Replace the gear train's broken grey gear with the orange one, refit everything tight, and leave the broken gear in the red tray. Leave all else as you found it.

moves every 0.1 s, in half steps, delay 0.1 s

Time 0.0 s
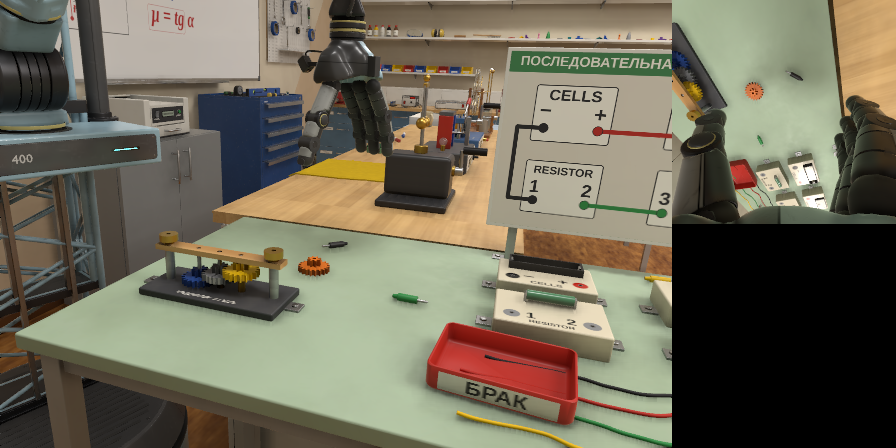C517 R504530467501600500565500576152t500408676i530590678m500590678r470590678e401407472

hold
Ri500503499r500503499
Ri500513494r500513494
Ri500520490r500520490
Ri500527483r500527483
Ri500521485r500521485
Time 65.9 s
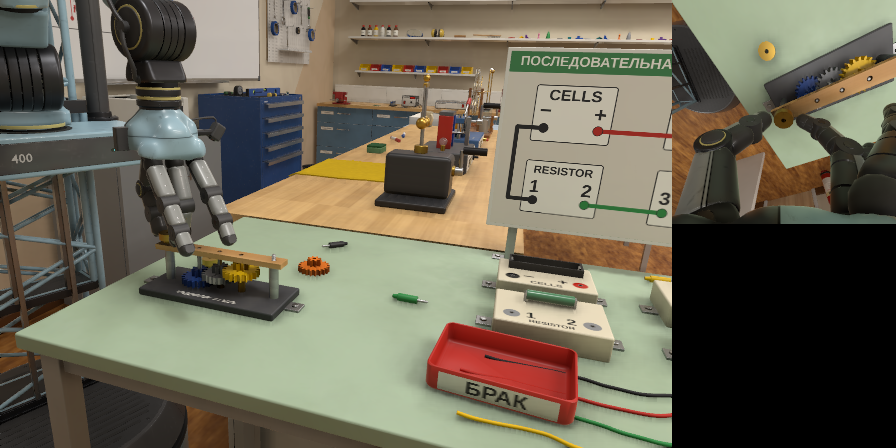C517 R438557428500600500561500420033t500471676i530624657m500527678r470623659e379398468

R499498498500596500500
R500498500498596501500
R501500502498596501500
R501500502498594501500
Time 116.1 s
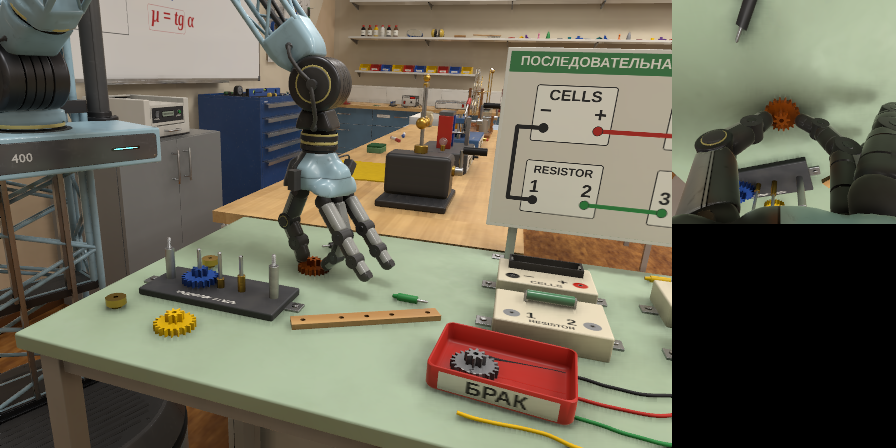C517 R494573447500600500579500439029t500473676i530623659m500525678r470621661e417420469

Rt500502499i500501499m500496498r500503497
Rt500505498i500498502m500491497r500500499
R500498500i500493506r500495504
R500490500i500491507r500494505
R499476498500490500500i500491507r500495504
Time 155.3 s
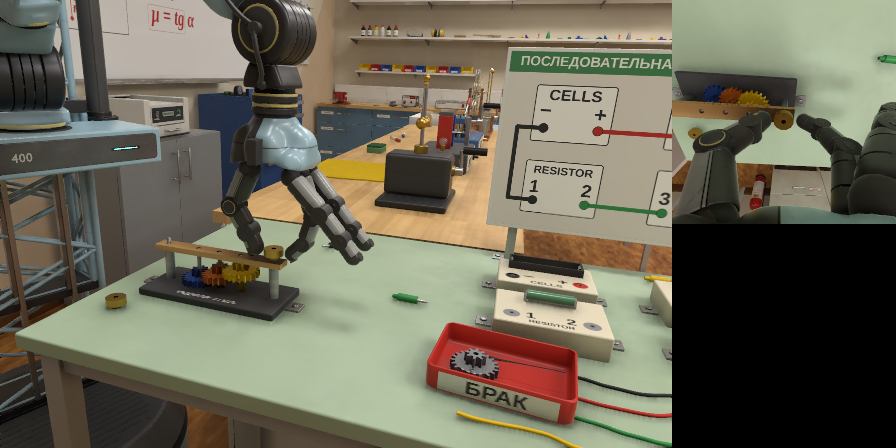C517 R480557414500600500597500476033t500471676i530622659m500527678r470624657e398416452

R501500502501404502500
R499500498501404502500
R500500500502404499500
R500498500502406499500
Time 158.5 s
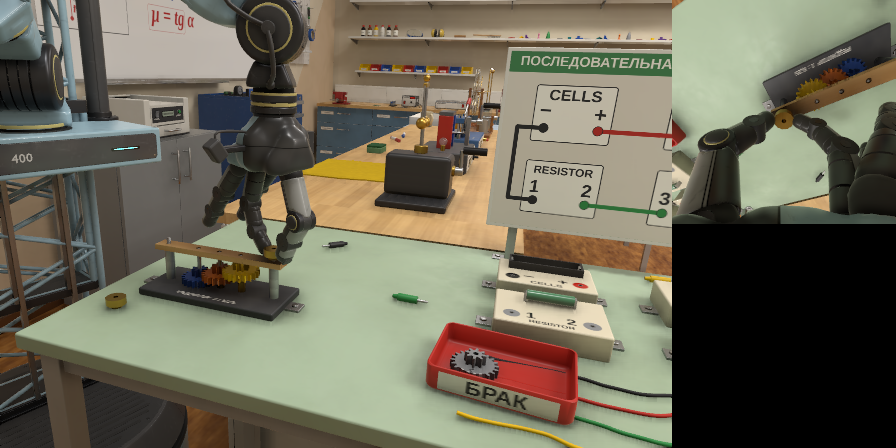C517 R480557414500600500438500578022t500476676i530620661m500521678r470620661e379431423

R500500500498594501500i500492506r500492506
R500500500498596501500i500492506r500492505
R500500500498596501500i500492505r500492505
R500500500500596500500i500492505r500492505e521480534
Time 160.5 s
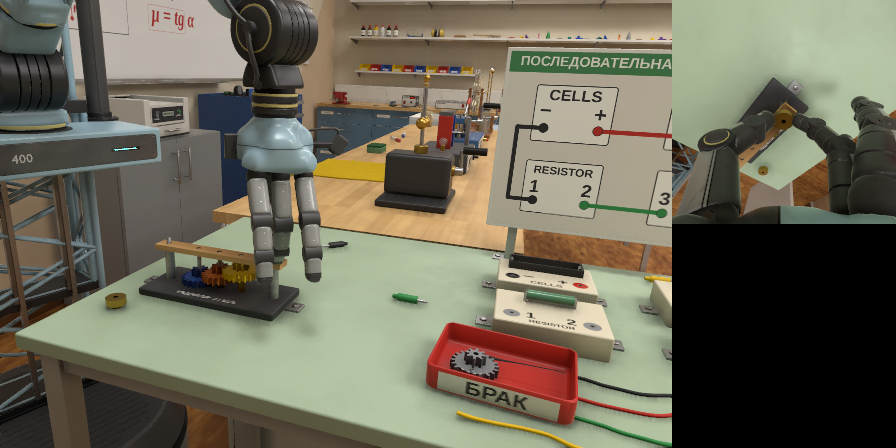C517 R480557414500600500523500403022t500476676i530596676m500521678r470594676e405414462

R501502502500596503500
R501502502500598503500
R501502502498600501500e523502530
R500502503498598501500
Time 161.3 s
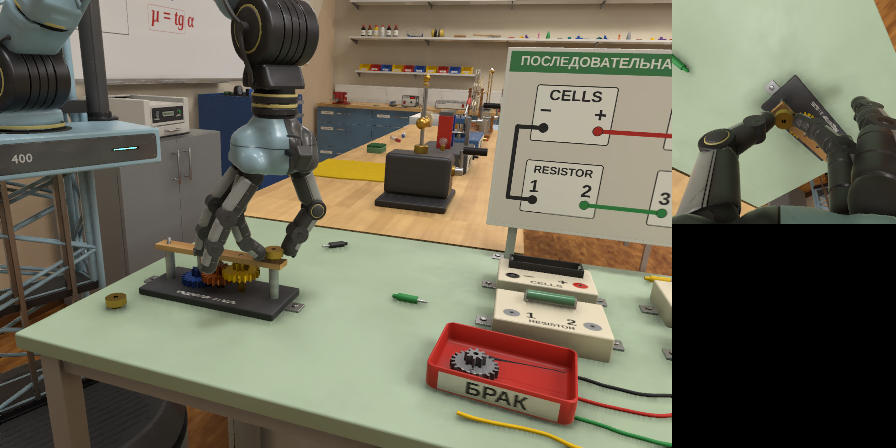C517 R480557414500600500406500466022t500476675i530596676m500521678r470594676e415415476

R501502502498596501500
R501502502498596501500
R500502500498596501500
R500502500498588501500
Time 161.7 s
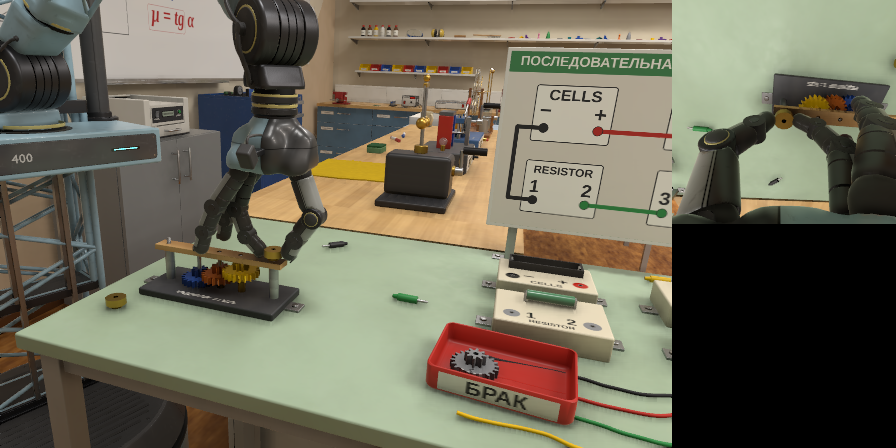C517 R480557414500600500407500537022t500476675i530596676m500521678r470594676e421418484

R500502500500552500500
R500502500500518500500
hold
hold
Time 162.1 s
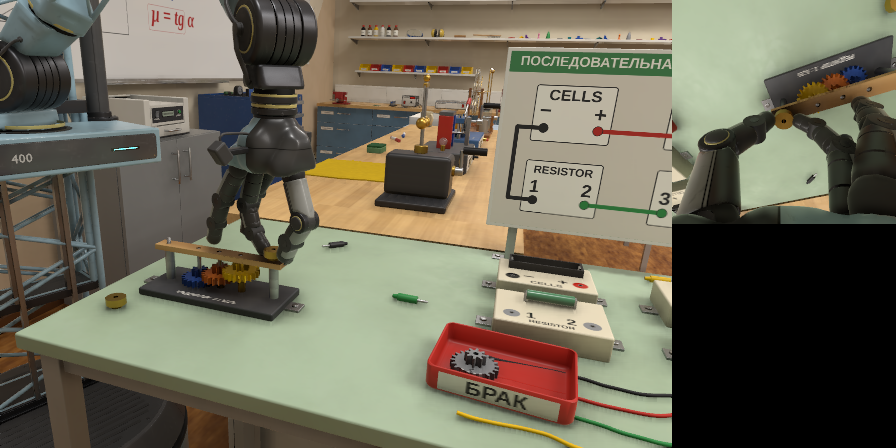C517 R480557414500600500424500565022t500476675i530596676m500521678r470594676e425419488

R500502500500496500500t500506498m500490497
R500502500500492500500t500502499m500497499
R500502500500486500500t500499500m500501500
R500502500500474500500
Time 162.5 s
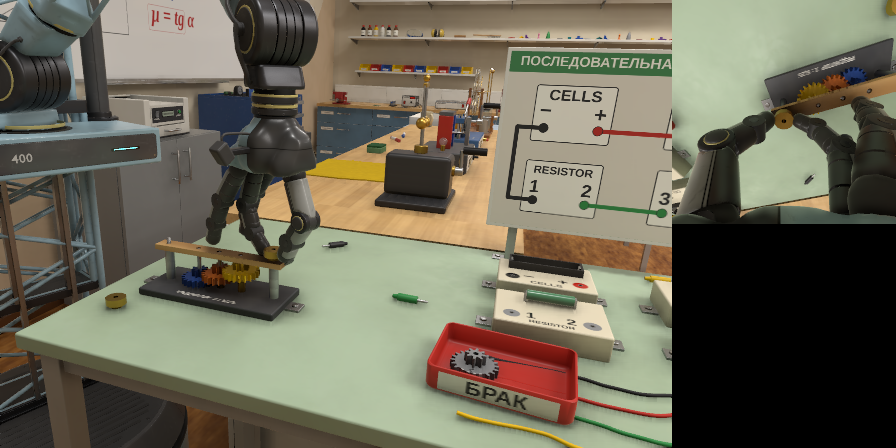C517 R480557414500600500422500563023t500475675i530596676m500522678r470594676e424419488

R500502500500446500500t500499500m500501500
R500500500502420499500t500499500
R499498498502406499500t500496500i500504498m500504500r500504498
R500498500502402499500t500495500m500504500
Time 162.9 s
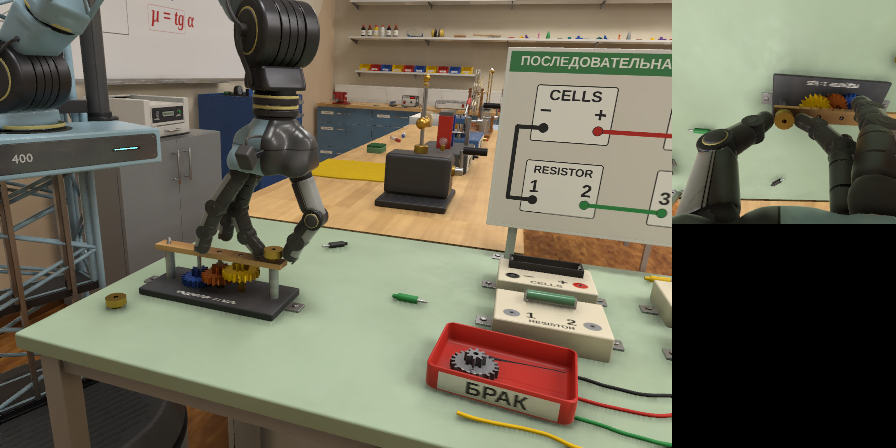C517 R480557414500600500403500522027t500474676i530596676m500524678r470594676e422418484

R501500502502402499500t500497500i500509495r500509496e470488460
R500500500502402499500i500516490r500518491
R497500500502400499500i500516490r500517490
R498498501502400499500i500516489r500515489
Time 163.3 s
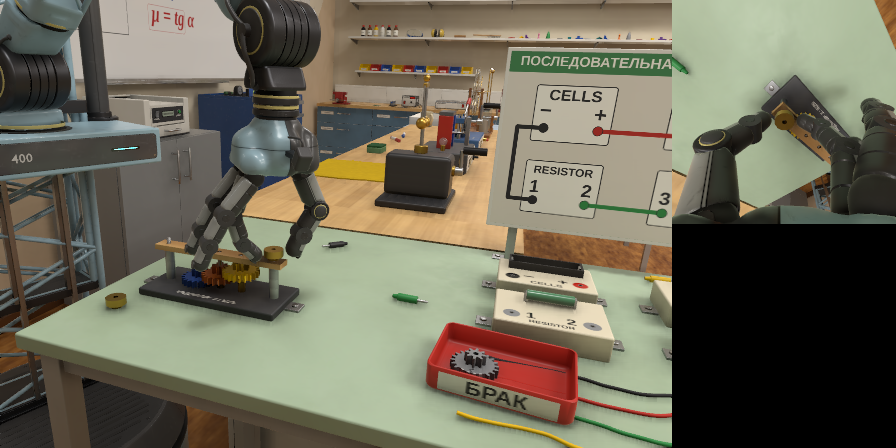C517 R480557414499600500413499451034t500470676i530609669m500528678r470610669e416416476

R500498500502400499500i500511491r500509492
R499500498502400499500i500507494r500512490
R500500500502400499500i500504497
R500500500502400499500
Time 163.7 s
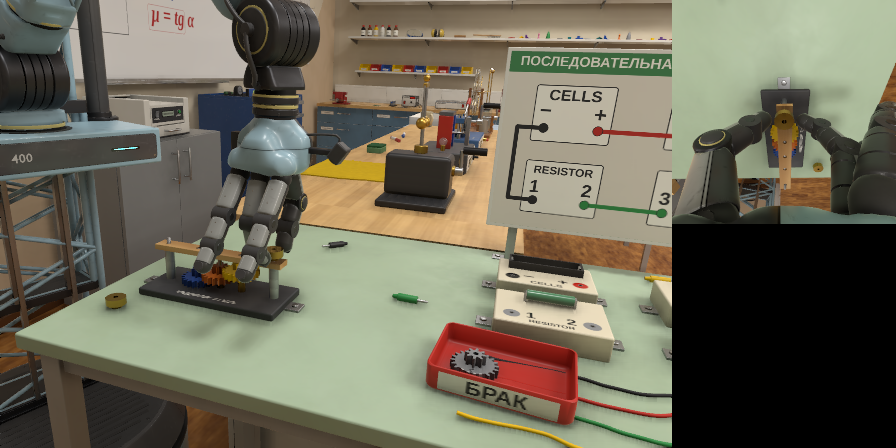C517 R480557414499600500470500405034t500470676i530620661m500528678r470620661e411415469

R500500500502400499500r500502498
R499500498502402499500
R500500500502402499500e470504457
R498500501503400500500
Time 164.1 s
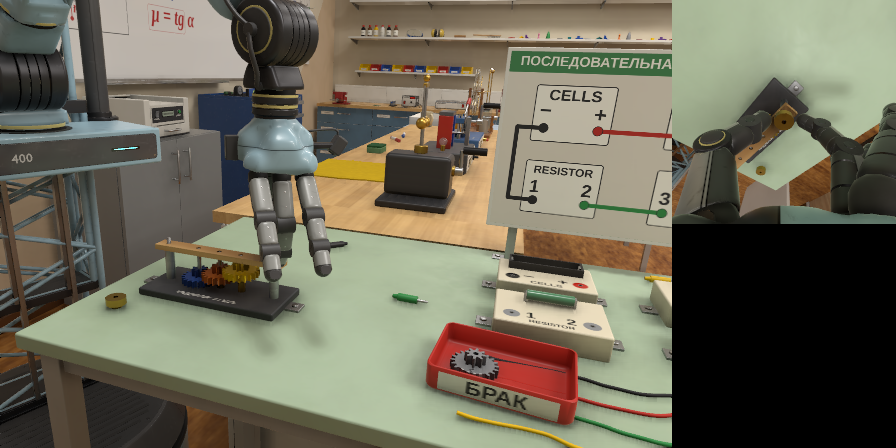C517 R480557414500600499543500410034t500470676i530624657m500528678r470624658e405414462

R499500498503400500500r500501499
R500498500502400499500
R500498500502402499500
R498500501502404499500
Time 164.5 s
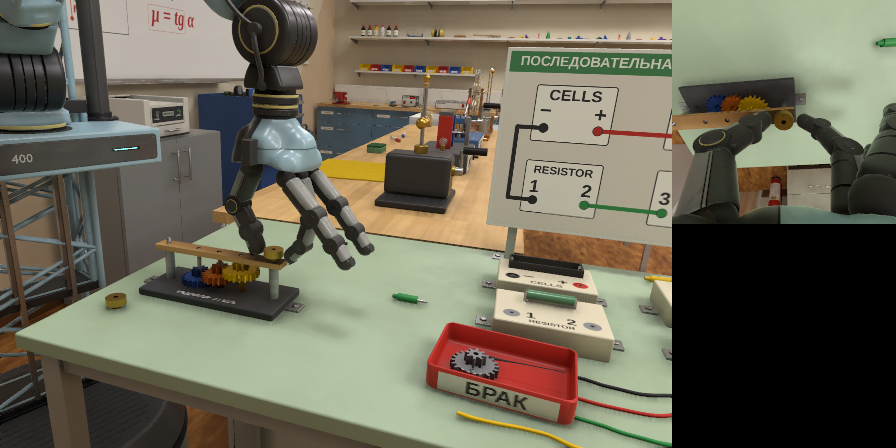C517 R480557414500600500593500463034t500470676i530625657m500528678r470625657e399416453

R500500500502406499500
R500500500500404500500
R500500500500404500500
R500500500502404499500
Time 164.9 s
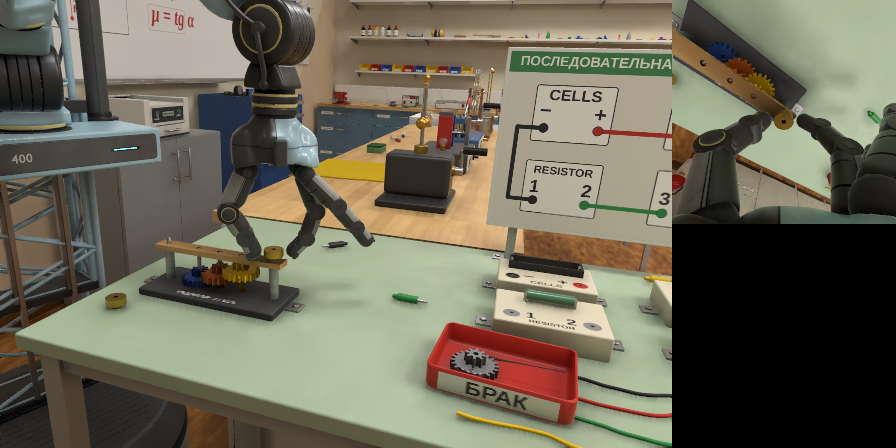C517 R480557414500600499594500534034t500470676i530625657m500528678r470625657e394418446

R499500498502406499500e472518456
R499500498500406500500
R500500500500404500500
R500500500502404499500
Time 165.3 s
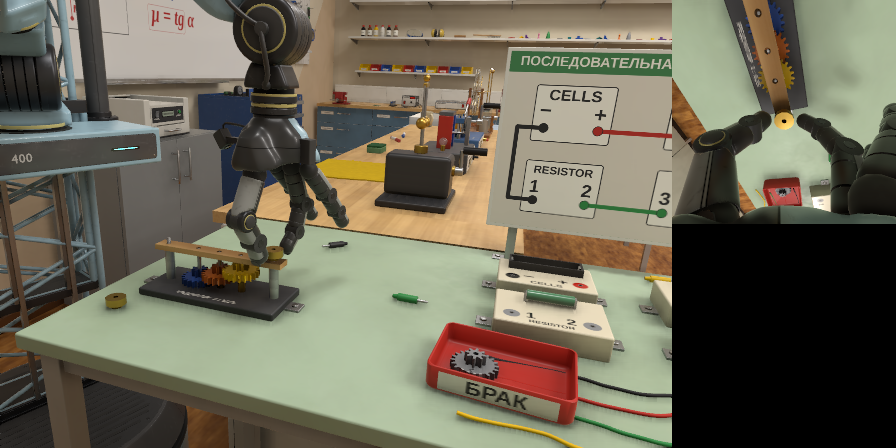C517 R480557414500600499549501587034t500470676i530625657m500528678r470625657e389421438

R499500498502404499500
R499500498500406500500
R501500502500406500500
R503500500500406500500e476532458
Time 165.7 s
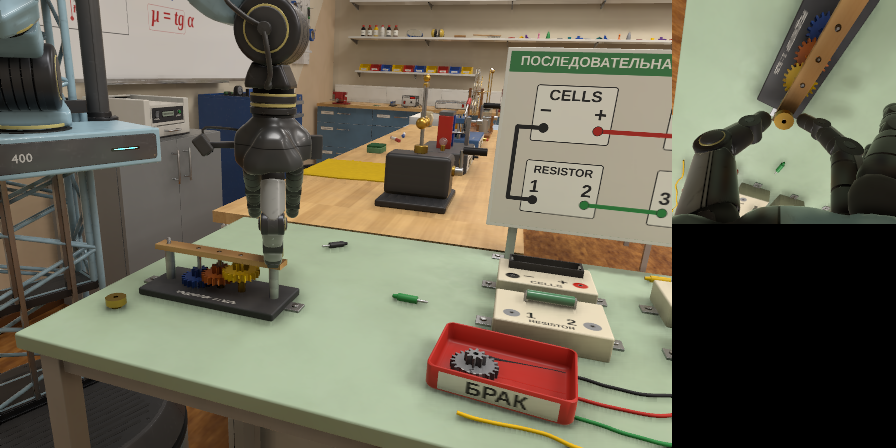C517 R480557414500600500480500598034t500470676i530625657m500528678r470625657e384426430

R499500498500406500500
R499500498502408499500
R501500502502408499500
R500500500500410500500
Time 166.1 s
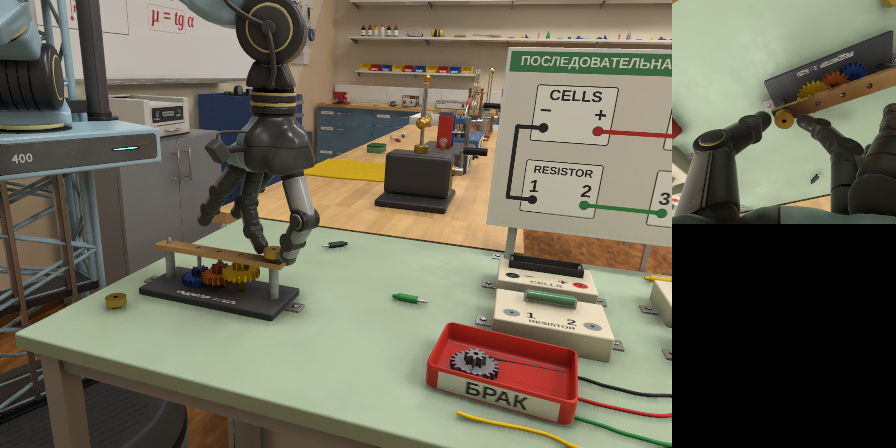C517 R480557414500600500421500562034t500470676i530625657m500528678r470625657e379432422

R500500500500432500500
hold
R500500500500494500500
hold
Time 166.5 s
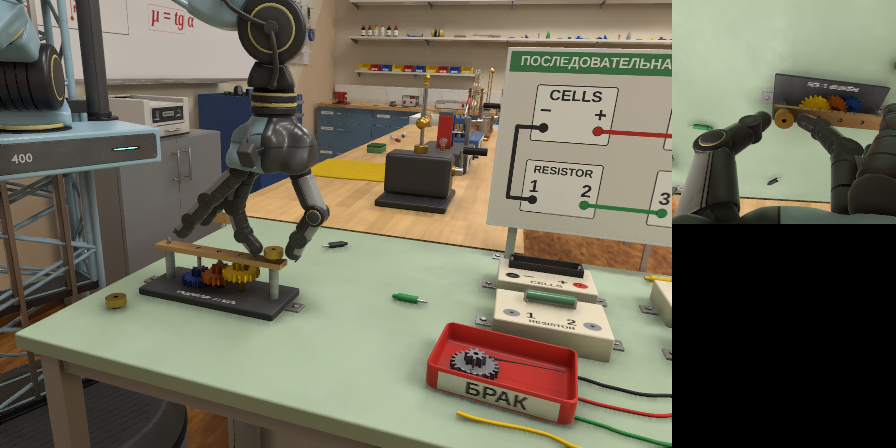C517 R480557414500600500404500527034t500470676i530625657m500528678r470625657e376437417

Rm500499499
R500500500500502500500t500503500m500495499
R500500500500504500500t500505500m500495500
R500500500500504500500m500496500
R500500500500504500500t500504500m500496500
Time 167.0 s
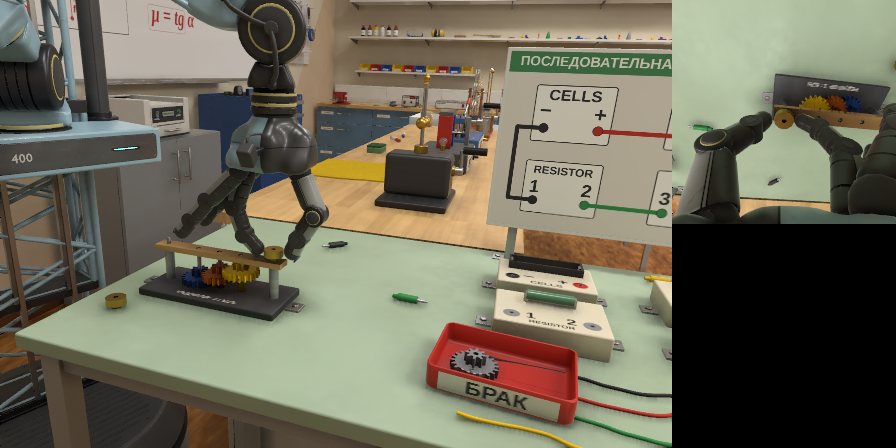C517 R480557414500600500404500528028t500473676i530625657m500524678r470625657e376437417

R500500500500508500500t500499500m500499500
R500500500500512500500t500503499i500498502m500494498r500498502
R500500500500534500500t500507498i500493506m500489496r500493506
R500500500500566500500t500510497i500493506m500485495r500493506e510480520
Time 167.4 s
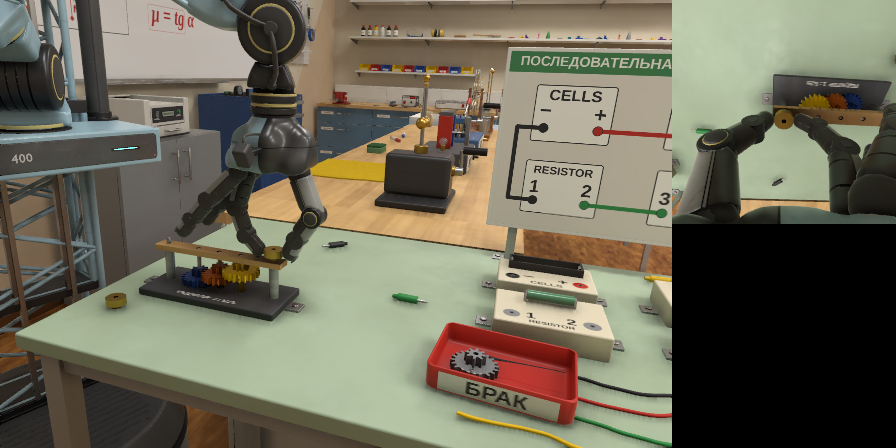C517 R480557414500600500406500533025t500474676i530624657m500523678r470625657e377436418

R501498502500586500500i500492506r500492506
R501500502500592500500i500492506r500492506
R501498502498592501500i500492506r500492506
R501500502498594501500i500492505r500492505
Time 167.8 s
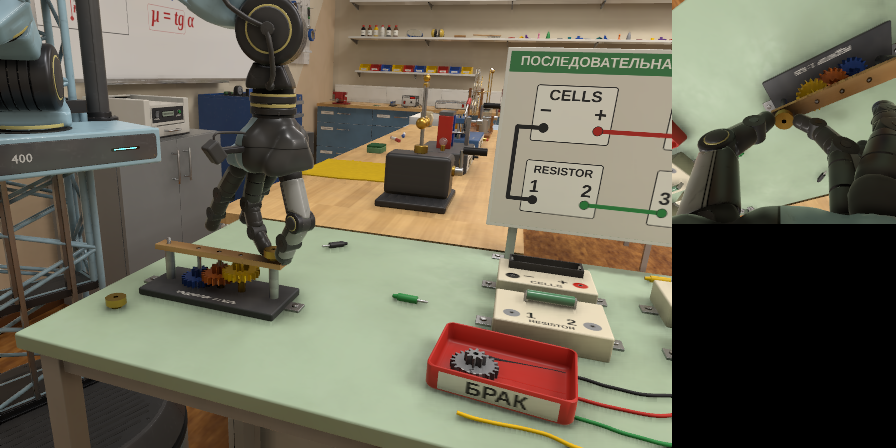C517 R480557414500600500439500579022t500476675i530615665m500522678r470615665e380431423

R500500500500596500500i500492505r500492505
R500500500500596500500i500492505r500492505e520478533
R500500500500596500500i500492505r500492505
R502500499498596501500i500493504r500492504
